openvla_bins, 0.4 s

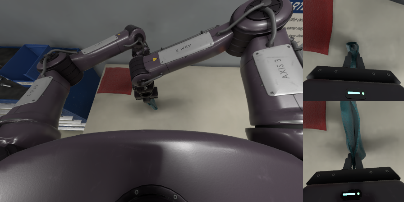R -23 -12 594, 3 26 96, 100 -8 -1, 10. L -34 -155 665, 7 31 95, 99 -9 -5, 14. Base. Head 0 63. Camera 658, 0 -45 -89

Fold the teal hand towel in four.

153 117 102 129 118 114 13 143 118 101 128 114 115 18 128 128 128 128 128
